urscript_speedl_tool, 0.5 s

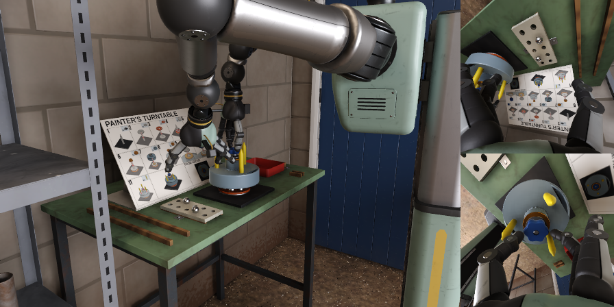R 8 254 1167, 0 100 0, -35 0 94, 45, tips 0 -32 145, 23 88 141, 0 30 147, -23 84 142. L -101 255 944, -16 85 50, -93 4 -38, 122, tips 0 71 145, 23 -102 129, 0 -69 147, -23 -102 129. Base. Camera 425, 0 24 97, 100 1 0

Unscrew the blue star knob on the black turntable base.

speedl(in_tool([-0.003, -0.002, 0.000, 0.00, 0.00, 2.19]), a=5) # right
rq_move(157) # right
set_thumb([0.000, 0.000, 0.000]) # right
set_index([0.000, 0.015, -0.014]) # right
set_middle([0.000, 0.000, 0.000]) # right
set_ring([0.000, 0.021, -0.015]) # right
speedl(in_tool([0.000, 0.000, 0.000, 0.00, 0.00, 0.00]), a=5) # left
rq_move(8) # left
set_thumb([0.000, 0.000, 0.000]) # left
set_index([0.000, 0.000, 0.000]) # left
set_middle([0.000, 0.000, 0.000]) # left
set_ring([0.000, 0.000, 0.000]) # left
set_base([0.000, 0.000, 0.000])
